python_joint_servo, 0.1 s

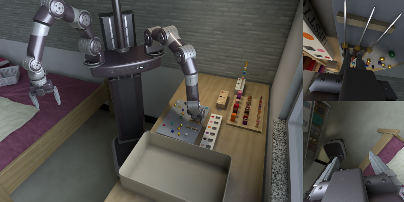R joints 46 12 33 99 0 36 -46, 309 -446 300, 0 0 -100, 0 -100 0, 94. L joints 15 72 25 71 -44 43 -16, 348 378 34, -44 37 -82, -66 -75 1, 20. Torso joints 816. Base. Camera 1321 -139 951, -79 18 -59, 26 97 -4
right.servo_j([0.805, 0.212, 0.570, 1.730, 0.001, 0.631, -0.806])
right.gripper.move(0.094)
left.servo_j([0.270, 1.262, 0.429, 1.231, -0.772, 0.753, -0.281])
left.gripper.move(0.020)
torso.move(0.816)
base.move(0.000, 0.000, 0.000)

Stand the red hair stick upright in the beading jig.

left.servo_j([0.271, 1.271, 0.430, 1.223, -0.777, 0.747, -0.277])
